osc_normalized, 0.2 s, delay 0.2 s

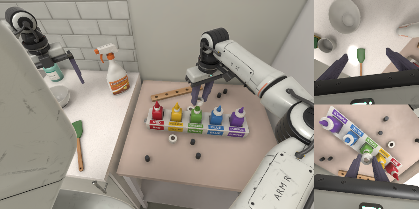R 563 -277 1033, 4 3 -100, -48 88 0, 37. L 537 261 1098, 0 0 -100, 64 -77 0, 128. Base. Camera 98 -192 1538, 64 12 -76, 12 -99 -6

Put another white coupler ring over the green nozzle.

[-0.002, 0.000, -0.020, 0.000, 0.000, 0.000, 0.64, 0.000, 0.000, 0.000, 0.000, 0.000, 0.000, -1.00, 0.000, 0.000, 0.000]
